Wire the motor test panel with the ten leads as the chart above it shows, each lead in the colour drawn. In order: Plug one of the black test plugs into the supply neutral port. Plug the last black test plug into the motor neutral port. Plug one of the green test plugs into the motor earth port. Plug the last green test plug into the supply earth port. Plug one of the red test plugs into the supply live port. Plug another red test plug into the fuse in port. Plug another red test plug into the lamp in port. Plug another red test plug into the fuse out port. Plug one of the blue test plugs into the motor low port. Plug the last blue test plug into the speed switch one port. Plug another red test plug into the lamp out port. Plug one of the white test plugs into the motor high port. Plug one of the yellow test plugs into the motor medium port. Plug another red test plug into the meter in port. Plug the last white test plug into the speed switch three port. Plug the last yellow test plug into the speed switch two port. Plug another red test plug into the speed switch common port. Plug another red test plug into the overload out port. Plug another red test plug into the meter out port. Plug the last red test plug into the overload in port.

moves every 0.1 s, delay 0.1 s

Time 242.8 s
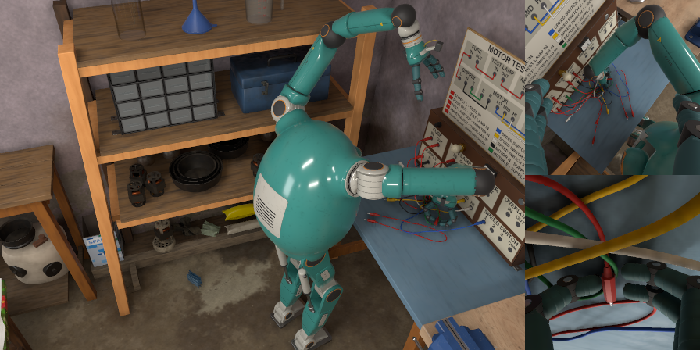C542 R677841561492597477584494446018t500481629i512516629m488517631e671742514 L635688569548585478440513421126t500575645i512426647m488426647e565674632

hold
R500500500i500503503
R500499500
R500499500
hold
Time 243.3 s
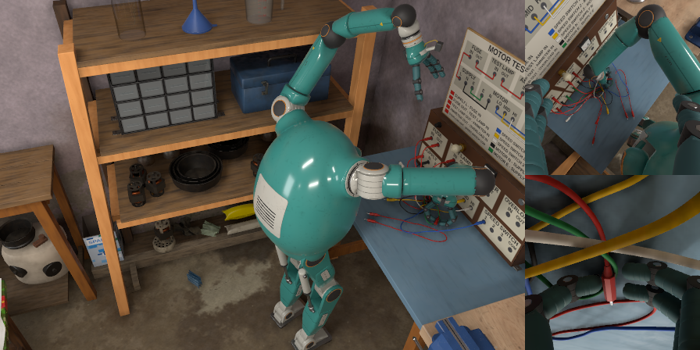C542 R677841561492597477584494446019t500481629i512517631m488517631e671742513 L635688569548585478440513421126t500575645i512426647m488426647e565674632

hold
R500500500
Rt500505500i500495500m500495500
hold
Rt500505500i500494500m500495500
Rt500503500i500494500m500495500
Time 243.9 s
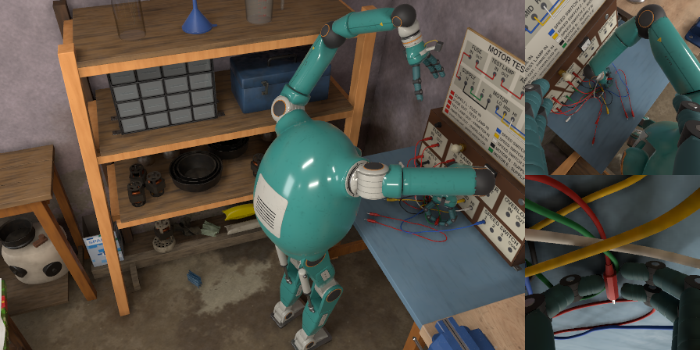C542 R677841561492597477584494446011t500485630i512514631m488514631e671742513 L635688569548585478440513421126t500575645i512426647m488426647e565674632

Rt500498500i500494500m500499500
Rt500499499i500499499m500499499
Rt500506497i500495497m500494497
Rt500513493i500491494m500489494
Rt500517490i500487492m500486492
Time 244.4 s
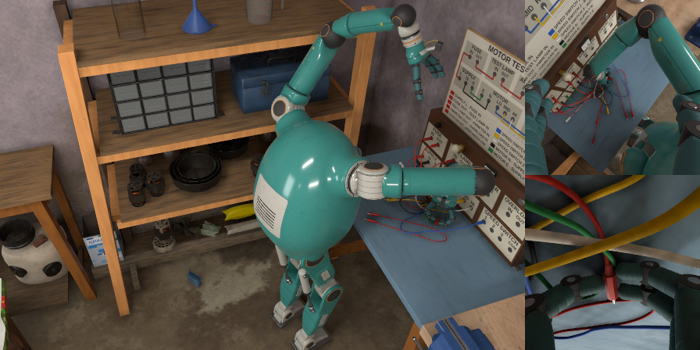C542 R677841561492597477584494446008t500486629i512511631m488511631e671742513 L635688569548585478440513421126t500575645i512426647m488426647e565674632

Ri500487492 L500500500
R500497500
R500490500
R500485500i500486492
R500485500
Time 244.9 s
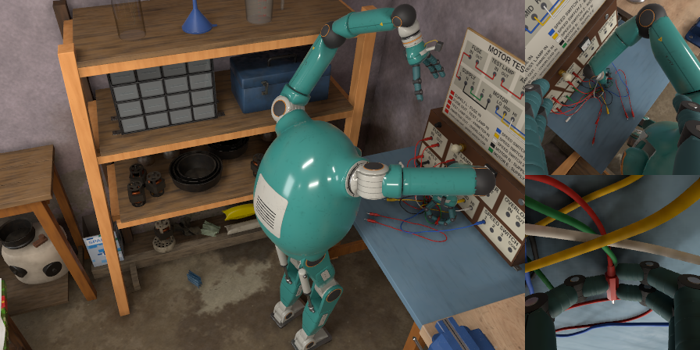C542 R677838561492597477584494446005t500488628i512511630m488511630e671740512 L635688569548585478440513421126t500575645i512426647m488426647e565674632

R500489500
hold
hold
hold
hold
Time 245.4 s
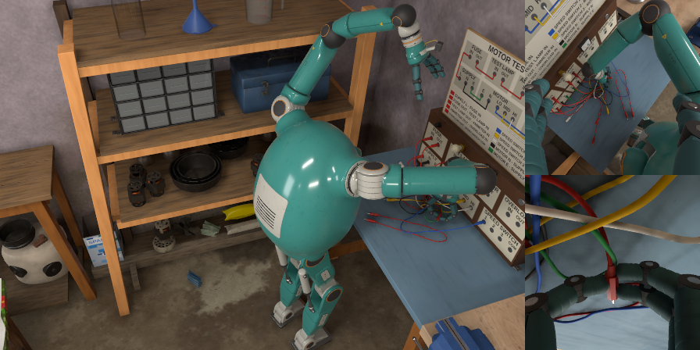C542 R677835561492597477584494446005t500488628i512511630m488511630e671739512 L635688569548585478440513421126t500575645i512426647m488426647e565674632

R498489500500495500500e498490500
R495478499500488500500
R485471495500474500500
R474472490500461501500
R469472489500455502500
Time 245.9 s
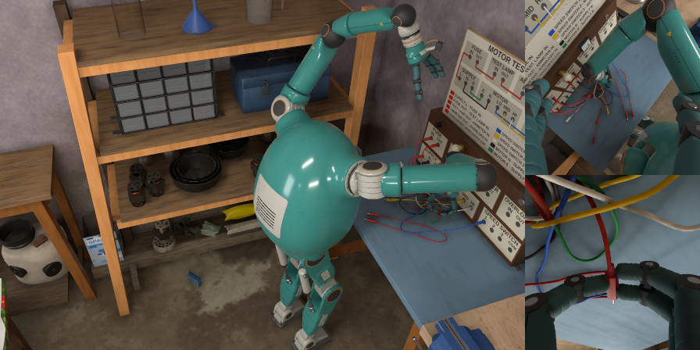C542 R674827560497597475593494464005t500488628i512511631m488511630e669733509 L635688569548585478440513421126t500575645i512426647m488426647e564674632

R468472488499454502500e492480483
R477468490499454501500e490479483
R489464494499453501500e488480480
R508465501499454502500e488484481
R524471506499453502500
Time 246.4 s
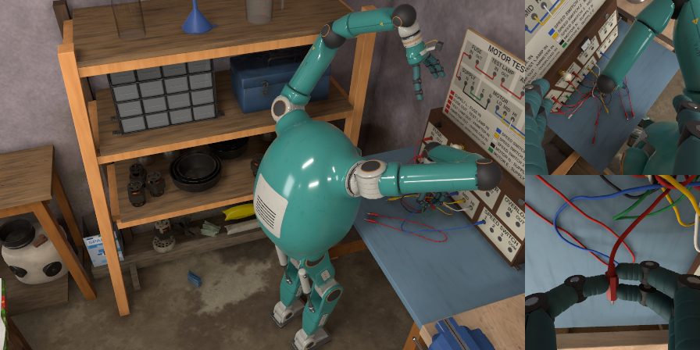C542 R663808555517597481584496555005t500488628i512511631m488510630e663721497 L635688569548585478440513421126t500575645i512426647m488426647e564674632

R534479509499453502500
R539482510499453501500
R540486511499453500500
R540490511499453500500e497501493
R541496511499456500500e499501497
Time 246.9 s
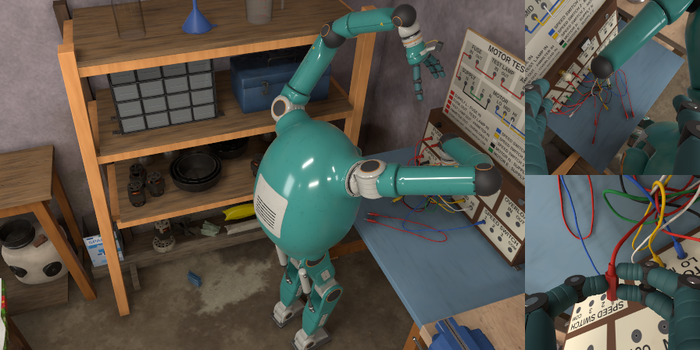C542 R682798561525597497514499599005t500488628i512511631m488510630e660721490 L635688569548585478440513421126t500575645i512426647m488426647e564674632

R539501511500461499500
R531505509500476499500
R521508506
R511505504
hold
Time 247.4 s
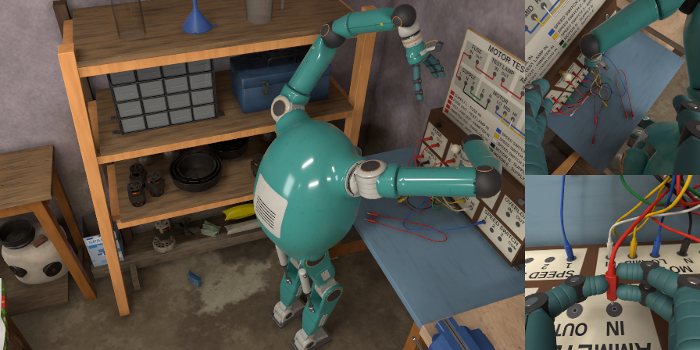C542 R697799565524597507469500595005t500488628i512511631m488510630e662723492 L635688569548585478440513421126t500575645i512426647m488426647e564674632

hold
hold
R502499500499498502500
R504499500498497504500
R506499502499498504500
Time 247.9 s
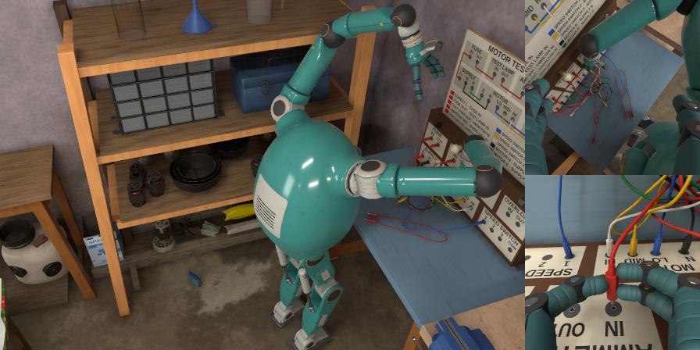C542 R698800566523597507468501595005t500488628i512511631m488510630e662724493 L635688569548585478440513421126t500575645i512426647m488426647e564674632

R507499502
R508500503
R509500503
hold
R504499501
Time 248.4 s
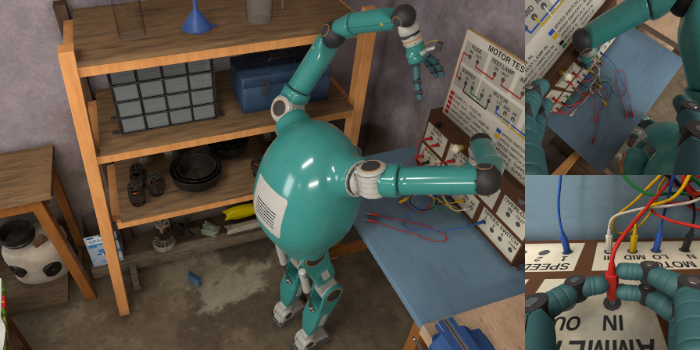C542 R702800567519598506466500594005t500488628i512511631m488510630e663724496 L635688569548585478440513421126t500575645i512426647m488426647e564674632

hold
hold
hold
R503500500
R504500501i500485490m500487493
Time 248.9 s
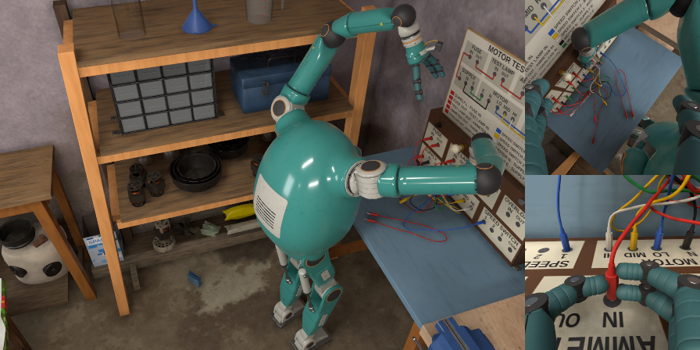C542 R703800567520598507466500594005t500488628i512511631m488510630e664724496 L635688569548585478440513421126t500575645i512426647m488426647e564674632

hold
hold
hold
R501500500
hold
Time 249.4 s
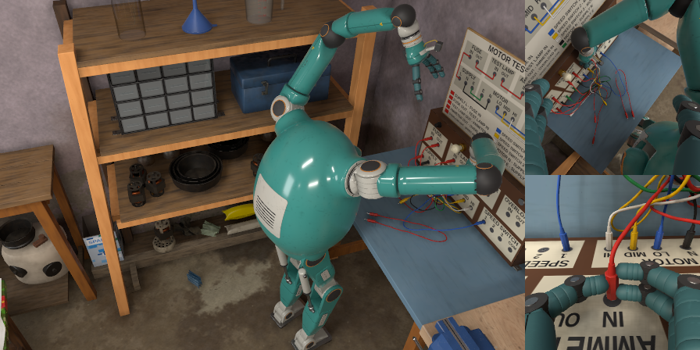C542 R703800567520598507466500594005t500488628i512511631m488510630e664724496 L635688569548585478440513421126t500575645i512426647m488426647e564674632

hold
hold
R500500500
hold
hold
hold
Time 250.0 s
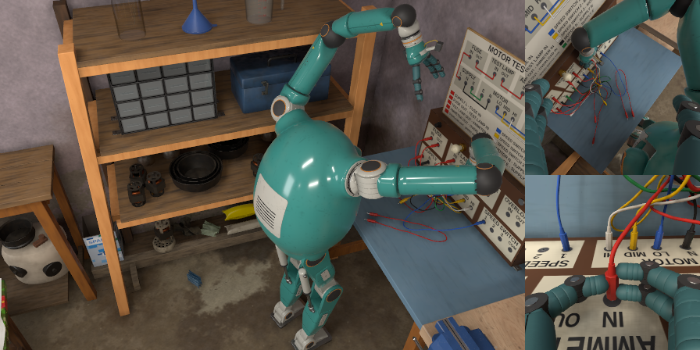C542 R703800567520598507467500594005t500488628i512511631m488510630e664724496 L635688569548585478440513421126t500575645i512426647m488426647e564674632

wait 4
Rt500511493i500487492m500490495
Rt500504497i500495497m500496498
Rt500499500i500501500m500501500
Rt500498500i500502500m500502500
Rt500497500i500503500m500503500
Rt500496500i500503499m500504500
Rt500496501i500505499m500505500
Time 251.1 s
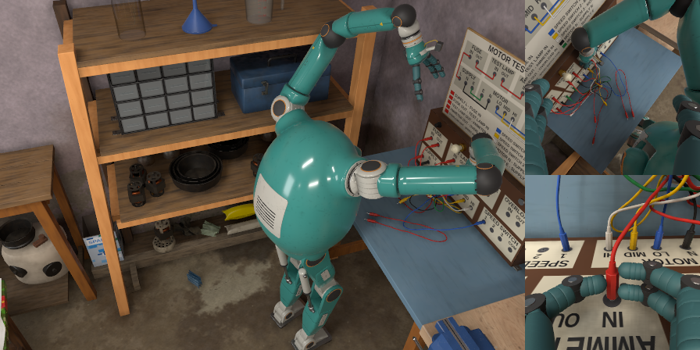C542 R703800567520598507466500594011t500485628i512514632m488513631e664724496 L635688569548585478440513421126t500575645i512426647m488426647e564674632

Ri500503499
Rm500502500
hold
hold
R498499499500499498500
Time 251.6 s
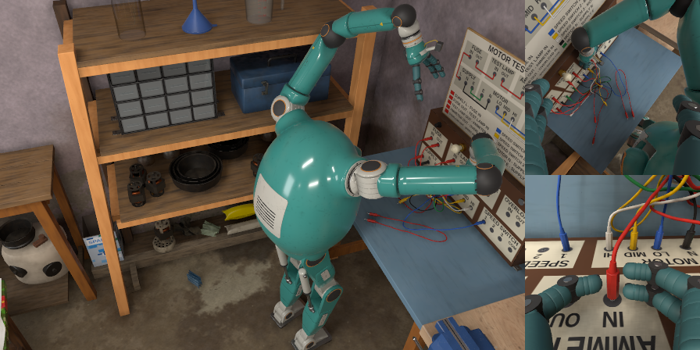C542 R703800567520598507466500594019t500482629i512518631m488517631e664724496 L635688569548585478440513421126t500575645i512426647m488426647e564674632

R496498499500498496500
R497498499501498496500
hold
R500500500500500500500
hold
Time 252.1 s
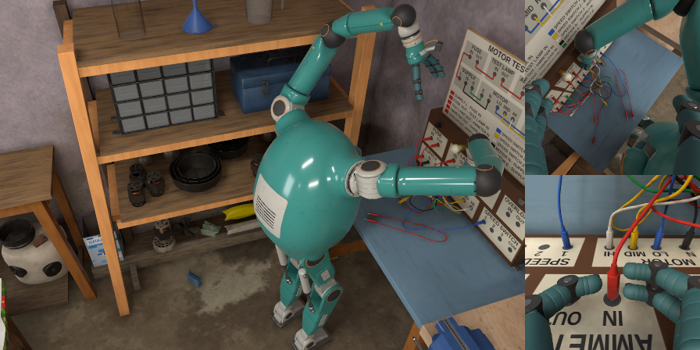C542 R702799567524597508464501593019t500481629i512518631m488517631e663724494 L635688569548585478440513421126t500575645i512426647m488426647e564674632

hold
R500501500
R500502501
hold
R500501500
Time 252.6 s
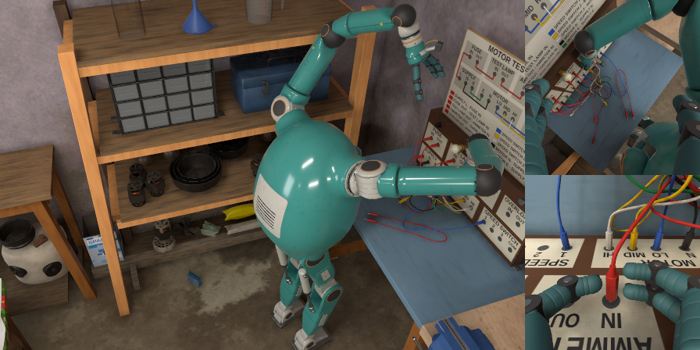C542 R702800567523597508464501593019t500481629i512518631m488517631e663724495 L635688569548585478440513421126t500575645i512426647m488426647e564674632

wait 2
Rt500504500i500497500m500496500
Rt500506500i500495500m500495500
Ri500495500m500495500
Rt500504500i500495500m500495500
Rt500498500i500495500m500495500
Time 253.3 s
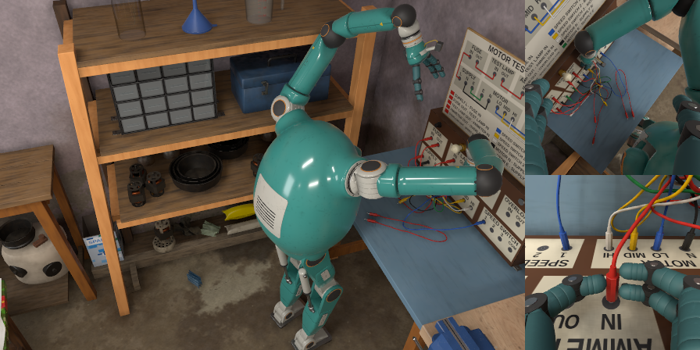C542 R702800567523597508464501593009t500487630i512513631m488513631e663724495 L635688569548585478440513421126t500575645i512426647m488426647e564674632

Ri500495500m500499500
Rt500504497i500496498m500496498
Rt500512493i500493494m500492494
Rt500513492i500491494m500490494
Rt500510494i500493495m500492495
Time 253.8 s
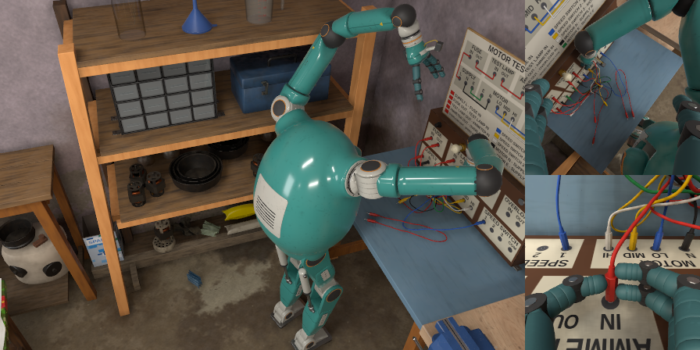C542 R702800567523597508464501593005t500487629i512510630m488510630e663724495 L635688569548585478440513421126t500575645i512426647m488426647e564674632

Rt500511493i500492495m500490495
Ri500491495
Rt500512493
hold
Rt500513492i500490494m500489494
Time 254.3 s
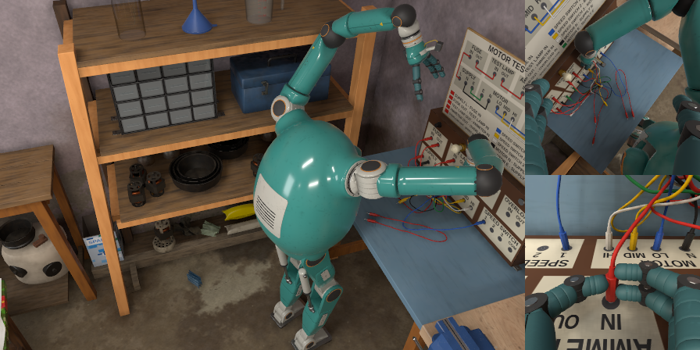C542 R702800567523597508464501593005t500488629i512510630m488510630e663724495 L635688569548585478440513421126t500575645i512426647m488426647e564674632

R500499500
R502498500i500489494m500488494
R506498501t500514491
R510499503i500488493m500487493
R512499503t500516490i500487493m500486493
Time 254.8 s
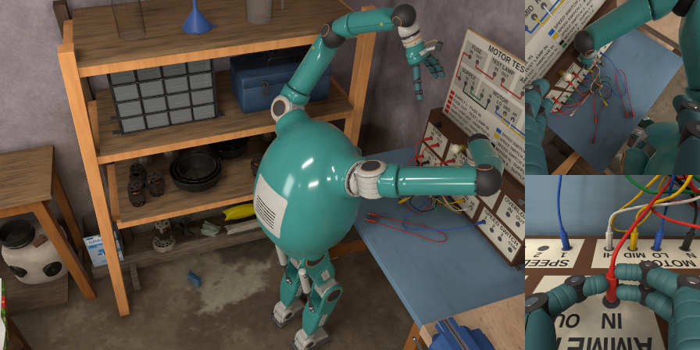C542 R702799567523597507465501593005t500488629i512510630m488510630e663724495 L635688569548585478440513421126t500575645i512426647m488426647e564674632

R513499504
R513500504m500486492
R512500503t500516489
hold
R509500503500501499500
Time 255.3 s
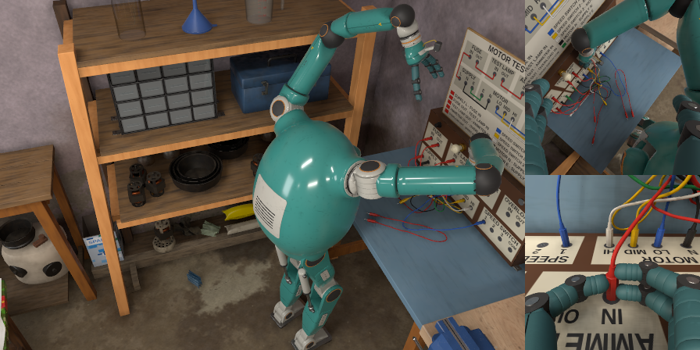C542 R703799567523597507464501593004t500488629i512510630m488510630e664725496 L634688569548585478440513421126t500575645i512426647m488426647e564674632

R505500501
R502500500
hold
R502500501
hold
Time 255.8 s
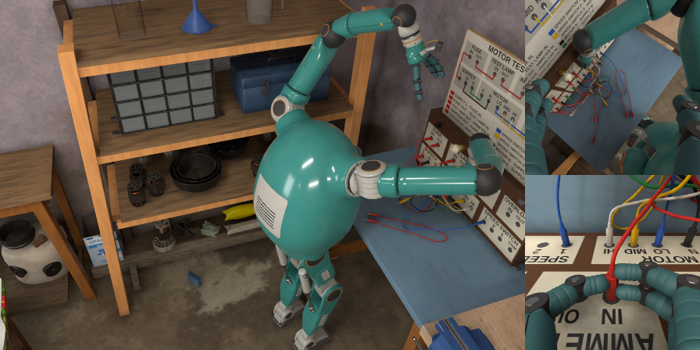C542 R703799567524597507465502594004t500488629i512509630m488510630e664725496 L635688569548585478440513421126t500575645i512426647m488426647e564674632

hold
R501500500t500514490i500489494m500487493
Rt500507495i500495497m500494496
Rt500497499i500504499m500503499
R499499500t500493501i500508501m500507500
R493493498t500493501i500508500m500508500
R485487496500498500500i500506501
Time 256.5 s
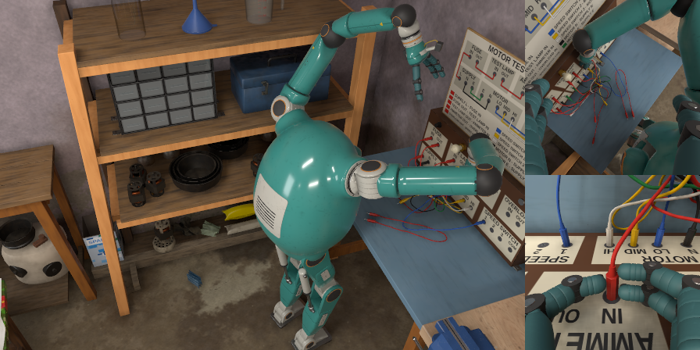C542 R703799567524597507465502594013t500484629i512515630m488514630e663725495 L635688569548585478440513421126t500575645i512426647m488426647e564674632

R472484495500492501500t500498500i500502501m500502501
R460486495500487502500
R452493497499484502500i500499500e489491483
R448499499499482502500t500501500
R447503501499481502500
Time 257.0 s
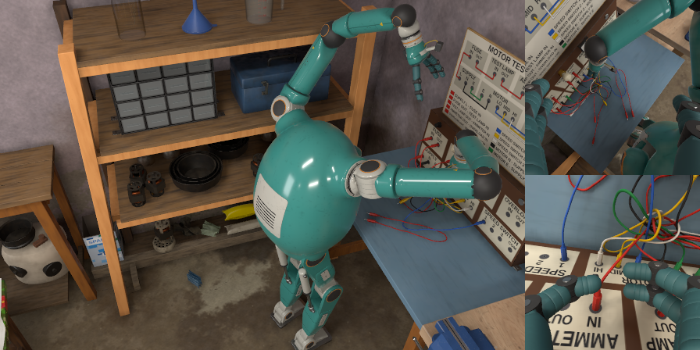C542 R681793565520597512444501583020t500481630i512518631m488518631e658720486 L635688569548585478440513421126t500575645i512426647m488426647e564674632

R448505503499482502500
R450507511499482502500
R454509522499482502500
R464511534499482502500
R473513543499482502500e519500549
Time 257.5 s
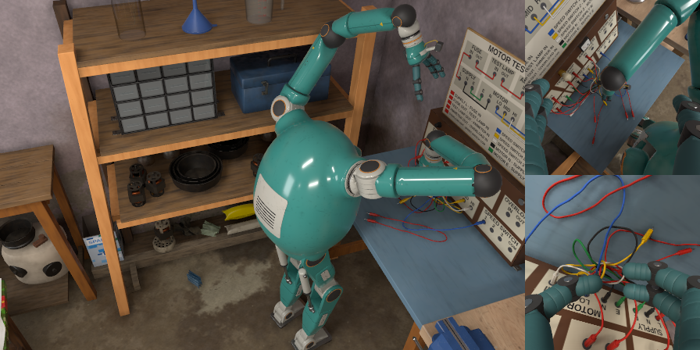C542 R657796572513598515422501562019t500482630i512517631m488518631e659720490 L635688569548585478440513421126t500575645i512426647m488426647e564674632

R480513548499481502500e517501553
R484513550500481502500e513504555
R485513550500482502500
R484514550499482501500
R484513550499482501500
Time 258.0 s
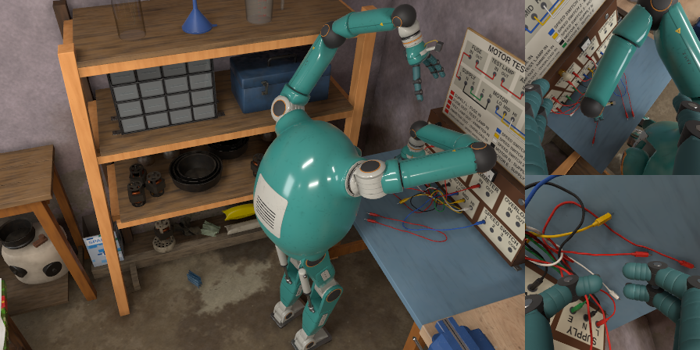C542 R646804601504599516404499529019t500482630i512517631m488518631e668723525 L635688569548585478440513421126t500575645i512426647m488426647e564674632

R484513549499482501500
R486513549499482501500e494513551
R487513551500482501500e490514550
R493513552500482501500e488517547
R502512551499481500500
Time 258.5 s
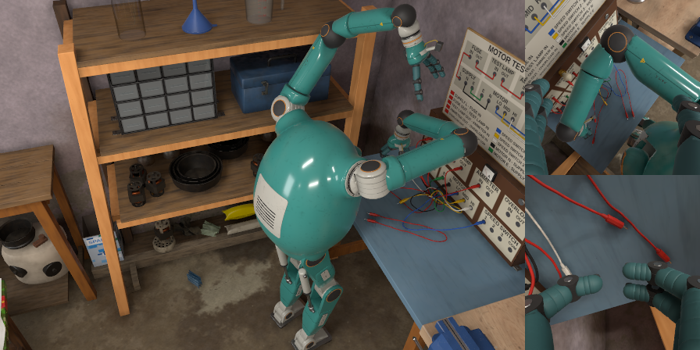C542 R639811628497599514400498496019t500482630i512517631m488518631e664732552 L635688569548585478440513421126t500575645i512426647m488426647e564674632

R515512548499481500500
R525511544500482500500
R531518538500482500500
R531527531500483500500
R526536521500486499500e481531525
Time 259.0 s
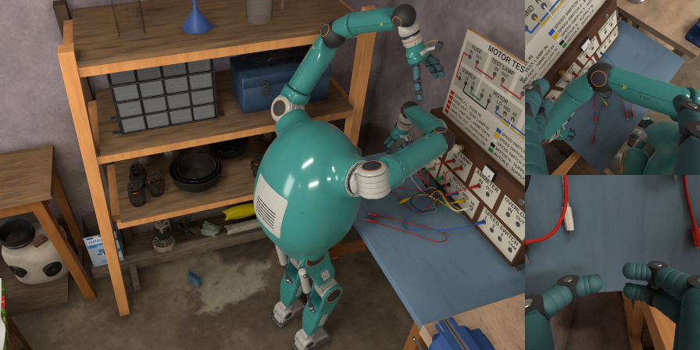C542 R651821650492599509407496463019t500482630i512517631m488518631e655747571 L635688569548585478440513421126t500575645i512426647m488426647e564674632

R519540512500489499500e483528519
R513535506
R508527502
R505513501
R502504500500500499500
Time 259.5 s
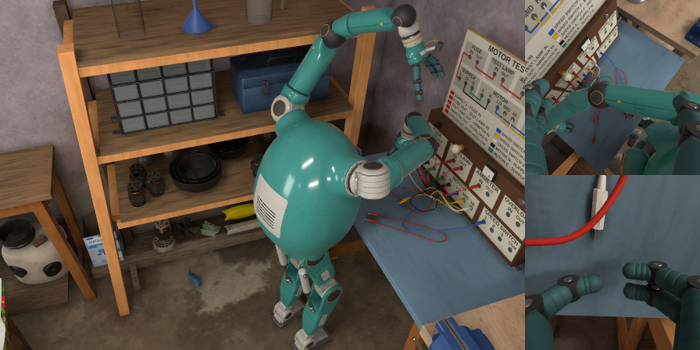C542 R657836653492599508411496454019t500482630i512517631m488518631e649758578 L635688569548585478440513421126t500575645i512426647m488426647e564674632

hold
hold
R504502496496494497500t500496500i500504500m500504500
R507503492493487494500t500492500i500508500m500508500
R508504490491484494500
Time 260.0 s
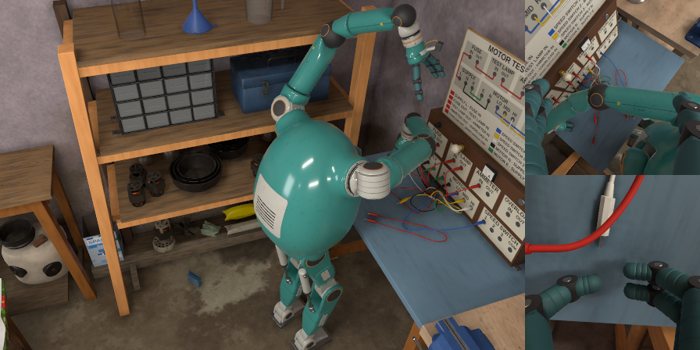C542 R659837651496600502416498446026t500478630i512521631m488521631e647758580 L635688569548585478440513421126t500575645i512426647m488426647e564674632

R509504490490484493500
R508504489490484493500
R507503489490485493500
R507504486492488495500
R506505485495492497500
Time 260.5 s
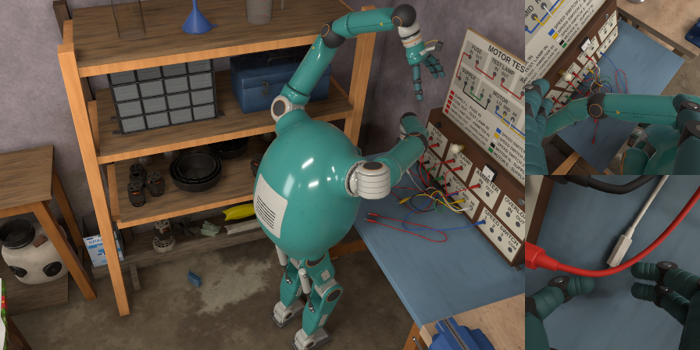C542 R663839645509599485433495426035t500474630i512525631m488526631e643759583 L635688569548585478440513421126t500575645i512426647m488426647e564674632

R506506485498497498500
R504507488
R502506493
R500505497e500499500
Re498499502
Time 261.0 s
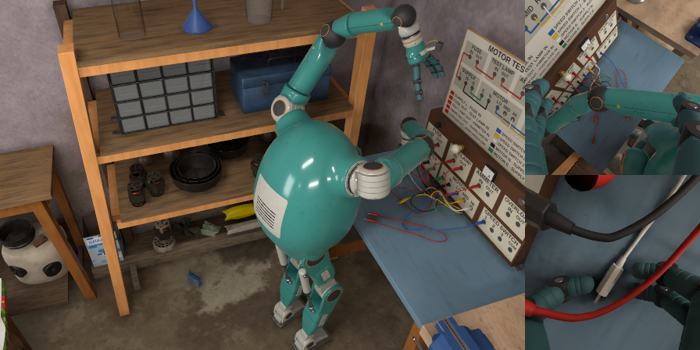C542 R665841640511598484435495424034t500474629i512525631m488525630e647759580 L635688569548585478440513421126t500575645i512426647m488426647e564674632

hold
hold
hold
Rt500505501i500495500m500496501
R500503500
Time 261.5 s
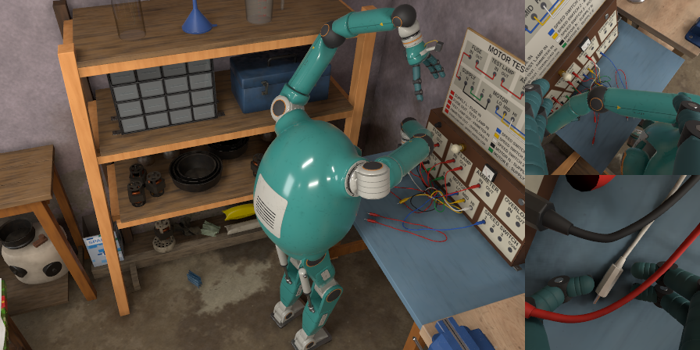C542 R665841640511598484435495424033t500475629i512524631m488525630e647758580 L635688569548585478440513421126t500575645i512426647m488426647e564674632

Ri500495500m500495501
Rt500503500i500495500m500495501
Ri500495500m500495501
Rt500502500i500495500m500495501
Rt500503501i500495500m500496501
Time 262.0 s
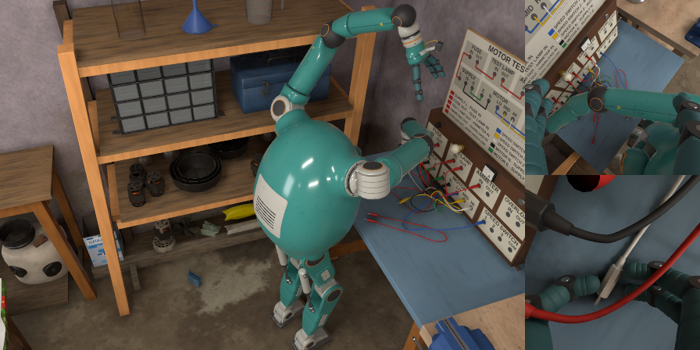C542 R665841640511598484435495424021t500479629i512517631m488519630e647759580 L635688569548585478440513421126t500575645i512426647m488426647e564674632

Ri500495500m500496501
Rt500504500i500500499m500496501
Rt500499500m500496501
Rm500496501
Ri500501500m500496501
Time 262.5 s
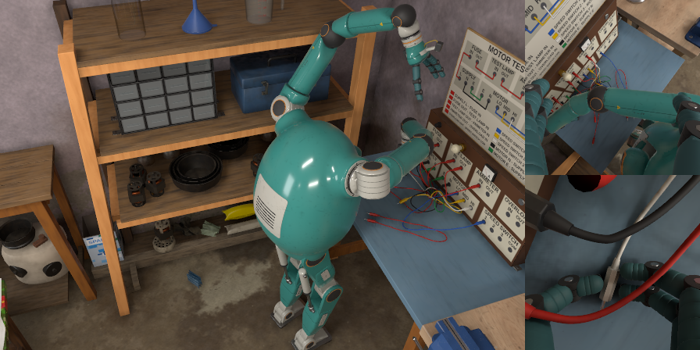C542 R665841639511598484435495424015t500482629i512515630m488513630e647759580 L635688569548585478440513421126t500575645i512426647m488426647e564674632

Rm500496501
Rm500496501
Rm500496501
Rm500496501
Rt500501500m500501501
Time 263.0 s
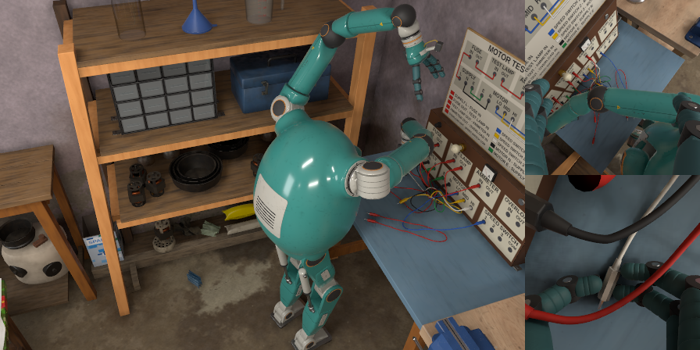C542 R665842639511598484435495424013t500481629i512516630m488507629e647759580 L635688569548585478440513421126t500575645i512426647m488426647e564674632

Rt500507498i500495498m500498499
Rt500513494i500490495m500494496
Rt500516491i500487493m500489494
R498501500t500513492i500489494
R492500500500501500500t500513493i500489495m500487493
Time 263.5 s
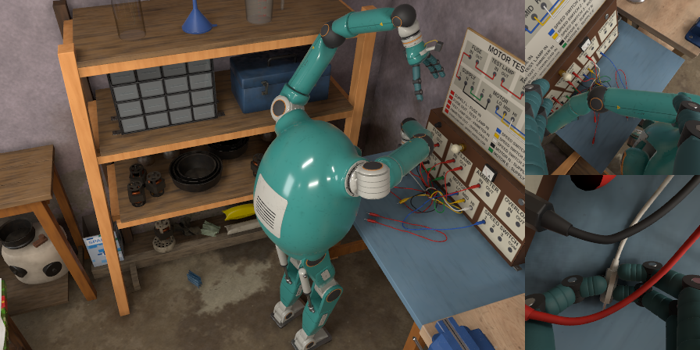C542 R665842639511598484435495424006t500486627i512512629m488507629e647759580 L635688569548585478440513421126t500575645i512426647m488426647e564674632

R485499500500502500500
R478499498500503500500
R474499495500504500500t500512494i500491496
R473500493500505500500t500509496i500493497m500490495
R474500494499505501500m500490494
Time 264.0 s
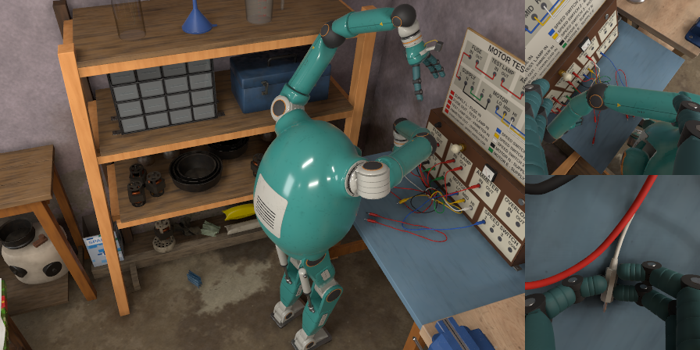C542 R654841638511598484431496428006t500486628i512512630m488507630e649756578 L635688569548585478440513421126t500575645i512426647m488426647e564674632

R478500495499504501500t500509495
R483500496m500489493e501495501
R491500498500501500500
hold
hold
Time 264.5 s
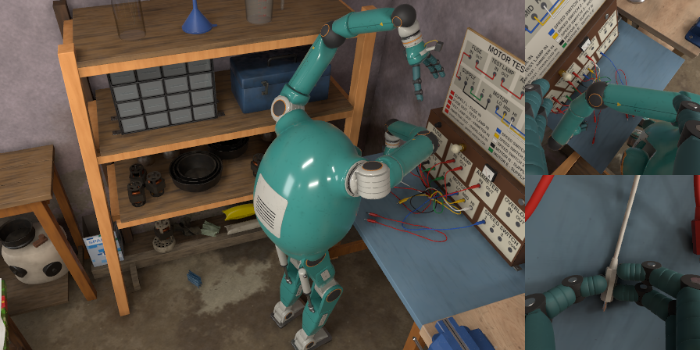C542 R646841636510598483428495431006t500486628i512512630m488507630e649754578 L635688569548585478440513421126t500575645i512426647m488426647e564674632

hold
Rt500507497i500495498m500491495
Rt500502499i500498499m500497498
Rt500499500i500501500m500501500
Rt500498500i500502500m500502500
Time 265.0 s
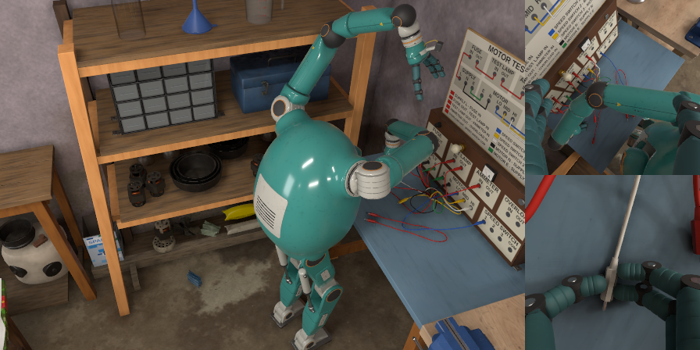C542 R646841636509598483428495431008t500485629i512513630m488508631e649754578 L635688569548585478440513421126t500575645i512426647m488426647e564674632

Rt500497500i500504500m500503500
Rt500496500i500505500m500504500
Rt500496500i500503500m500508500
Rt500499500
hold
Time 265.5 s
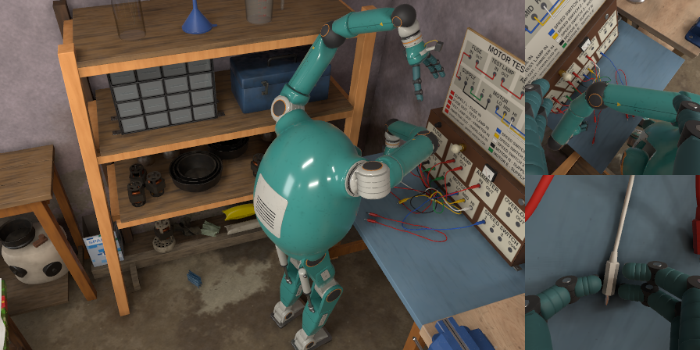C542 R646841636509598483428495431018t500480629i512517630m488514631e649754578 L635688569548585478440513421126t500575645i512426647m488426647e564674632

Rt500501501
R500500500501501501500
R501500499504504504500
R501500498508508506500
R501500498511510508500
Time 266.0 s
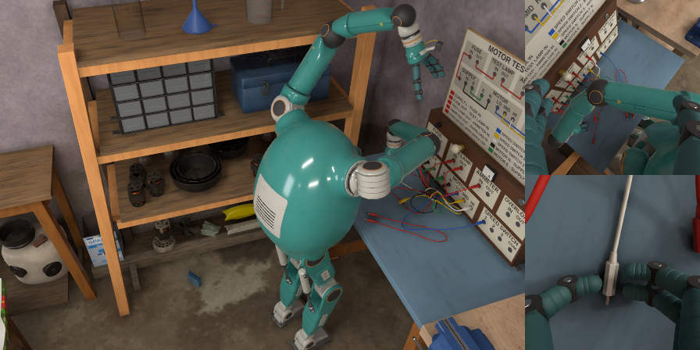C542 R646841636504599488424495435019t500481630i512517630m488517631e653754574 L635688569548585478440513421126t500575645i512426647m488426647e564674632

R502500499511510508500
R502500499511509509500
R501500499511509509500
R502501498510509508500
R502501498510509507500e511504478
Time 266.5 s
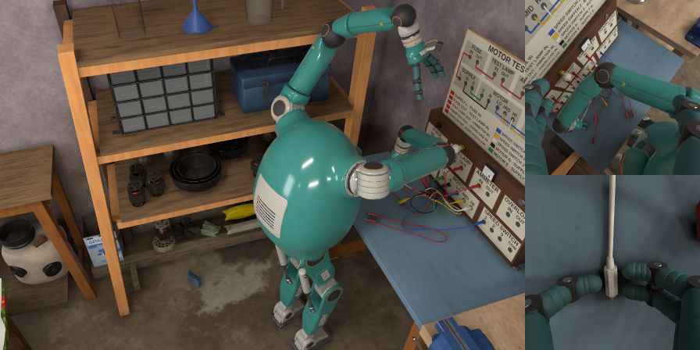C542 R647841636489599507415495447019t500481630i512517630m488517631e660756563 L635688569548585478440513421126t500575645i512426647m488426647e564674632

R501503499506506505500
R500504499
R499504500500500501500
Ri500501501
hold
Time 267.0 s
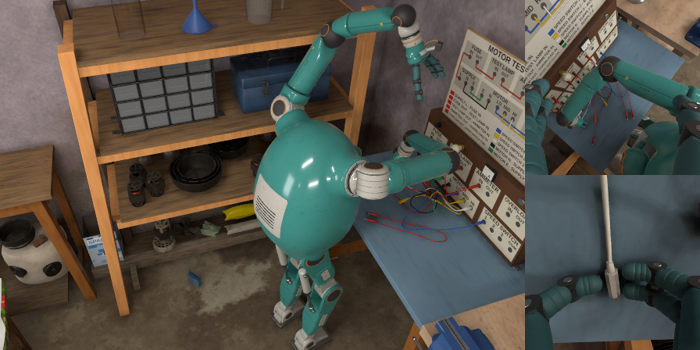C542 R647842636484598516412494453018t500482629i512517630m488517631e663758557 L635688569548585478440513421126t500575645i512426647m488426647e564674632

hold
R500504497i500501502
R501503495
R502503495i500502502
hold
Ri500503503
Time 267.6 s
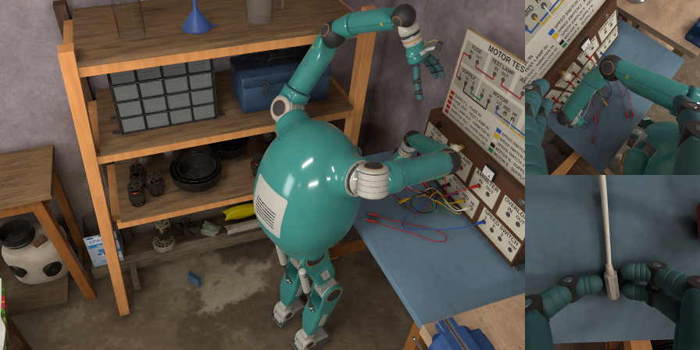C542 R647841635484597516412493452018t500482629i512517630m488517631e664758556 L635688569548585478440513421126t500575645i512426647m488426647e564674632

Rt500499502
Rt500503501i500498502m500496500
Rt500505501i500496501m500495500
Rt500505500m500495500
Rt500504500i500495501m500495500
Rt500503500i500496501m500495500
